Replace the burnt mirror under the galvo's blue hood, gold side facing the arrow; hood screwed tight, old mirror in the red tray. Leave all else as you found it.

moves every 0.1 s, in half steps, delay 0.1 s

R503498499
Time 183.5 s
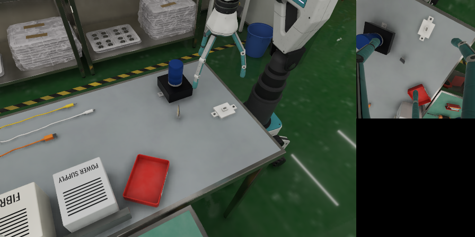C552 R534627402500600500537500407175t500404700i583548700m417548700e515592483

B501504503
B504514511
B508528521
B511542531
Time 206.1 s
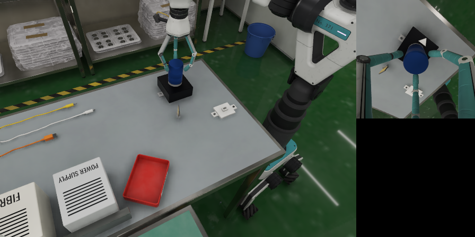C552 R504650434500600500591500541067t500460700i535520699m466520699e523589523

R503500499500632500500
R503498499502630501500e501494503
R503498499502630501500
R503498499500632500500
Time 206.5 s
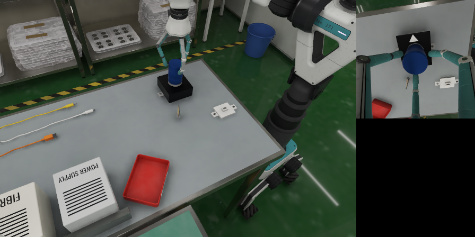C552 R504650434500600500594500465067t500460700i535520699m466520699e523588523

R502498501500632500500
R502498501500632500500
R503498499500632500500
R504498499500632500500e502496505
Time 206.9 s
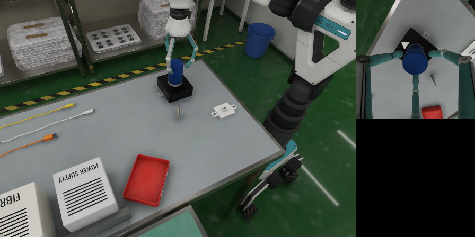C552 R504650434500600500542500409067t500460700i535520699m466520699e523588523

R504498499500632500500
R503498499500630500500
R503498499500630500500
R503498499500630500500
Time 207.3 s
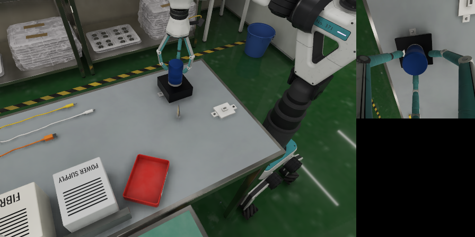C552 R504650434500600500466500406067t500460700i535520699m466520699e523588523

R502498501500632500500e504498508
R504498499500632500500
R504498499500624500500
R504498499500588500500
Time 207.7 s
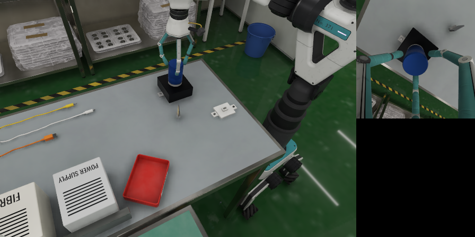C552 R504651434500600500410500457067t500460700i535520699m466520699e523587523

R503498499500546500500
R502498501500516500500
hold
hold
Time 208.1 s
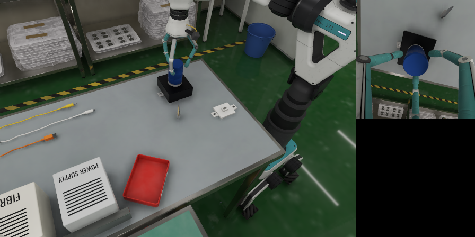C552 R504651434500600500403500476067t500460700i535520699m466520699e523587524

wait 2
Rt500503500i498499500m502499500
Rt500505500i496497500m504498500
Rt500505500i496497500
Rt500505500i496497500m504498500
Rt500505500i495498500m504497500
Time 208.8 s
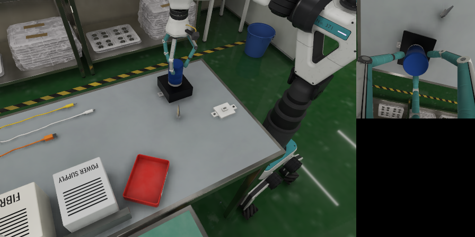C552 R504651434500600500403500476058t500466700i531518700m469518699e523587524

Rt500505500i495498500m499500500
Rt500501500i499500500m501499500
Rt500515496i482490495m518489495
Rt500528491i466480487m536479487
Rt500538486i454473479m547473479
R503496499500494500500
R503496499500456500500m546472480
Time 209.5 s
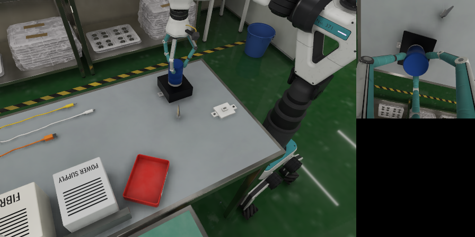C552 R505651434500600500403500476050t500470699i527516699m472518699e523588524

R501494498500414500500
R501494498500382500500e501498504
R501494498500370500500
R501494498500366500500
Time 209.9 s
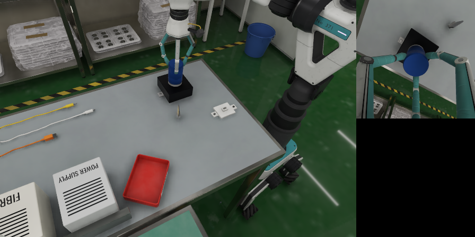C552 R505651435500600500426500433050t500470699i527516699m472517699e523587523

R501494498500364500500
R501494496498364499500
R503492497498364499500e502500505
R503492497500364500500e501498503
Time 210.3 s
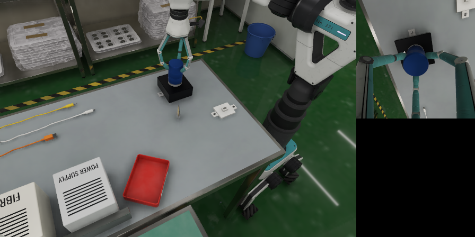C552 R504651435501600500496500400050t500469699i527515699m472517699e523588524

R504492495499364502500e502498505
R504492495499364502500e501502498
R504492495500366500500e500502500
R504492495500364500500e500502500
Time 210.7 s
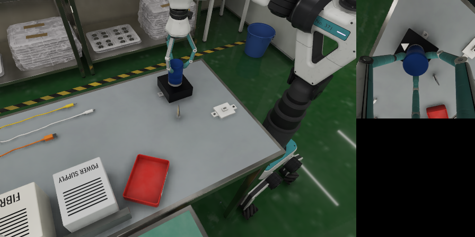C552 R504651435500600500568500427050t500469699i527515699m472517699e523588524

R506492496500364500500e501502503
R506490496500364500500i455476480m544472480e501500503
R506490496500364500500
R506490496500364500500
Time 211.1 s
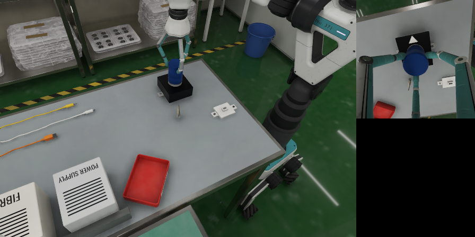C552 R504651435501600500600499498050t500469699i527515699m472517699e522588523

R508490496498364499500
R508490496497364501500
R508490496497366501500
R507490498499366502500e504500508
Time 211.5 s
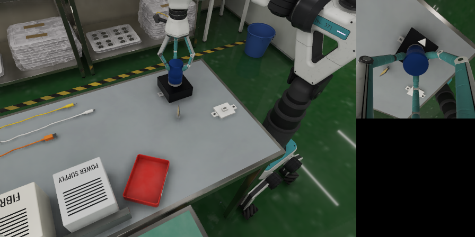C552 R504651435500600500572500570050t500469699i528515699m472517699e522589523

R507490498500372500500
R507490498500408500500
R507490498500450500500i454475480m544471480
hold
